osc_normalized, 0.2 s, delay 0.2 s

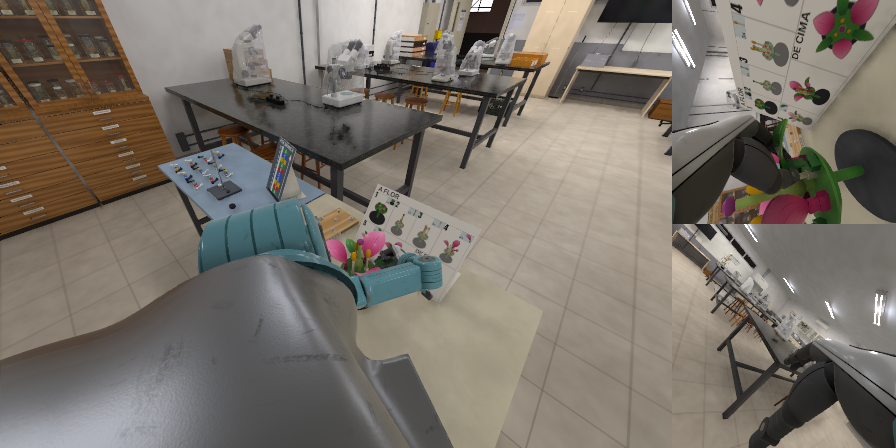R 442 -400 1146, 47 -9 -88, 87 -15 48, 96, tips 15 -12 123, 21 106 124, 4 106 125. L 321 564 935, -59 43 -69, -54 -84 -6, 4, tips 16 -34 124, 16 -60 125, 7 -45 62. Base. Head 74 40. Camera 46 82 1556, 21 74 -64, 96 -27 0

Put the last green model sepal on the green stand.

[0.000, 0.000, 0.000, 0.000, 0.000, 0.000, -1.00, 0.000, 0.000, 0.000, 0.000, 0.000, 0.000, 0.000, 0.000, 0.000, -0.008, 0.002, -0.049, 0.000, 0.000, 0.000, 1.00, 0.000, 0.000, 0.000, 0.000, 0.000, 0.000, 0.000, 0.000, 0.000, 0.000, 0.000, 0.000, 0.000, 0.000]
